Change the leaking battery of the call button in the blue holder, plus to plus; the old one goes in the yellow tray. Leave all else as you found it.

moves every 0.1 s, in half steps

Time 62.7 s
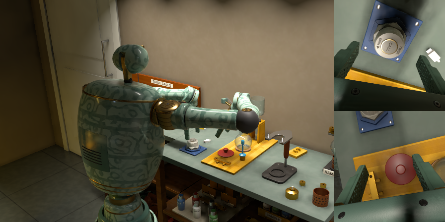C522 R553705672464587534568500573070e565650581 L519714695503600498556500583091e459670737

L503410497490500487500
L503428497492500489500
L501452499494500492500
L500476500
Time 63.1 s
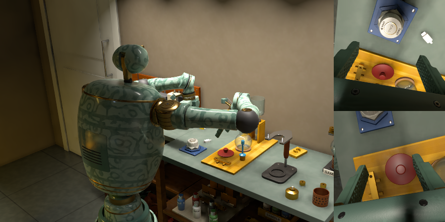C522 R553705672464587534568500573070e565650581 L520698695511599492556500583091e458662740

hold
hold
hold
hold
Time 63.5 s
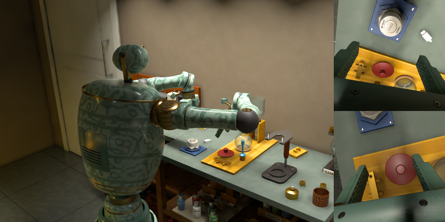C522 R553705672464587534568500573070e565650581 L520698695512599492556500583091e457662741

hold
hold
hold
L499498499
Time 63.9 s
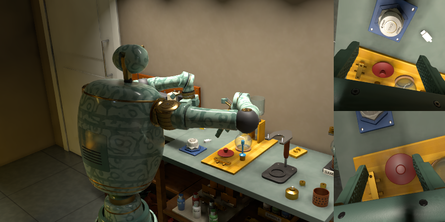C522 R553705672464587534568500573070e565650581 L520698695512599492556500583091e457662741

done
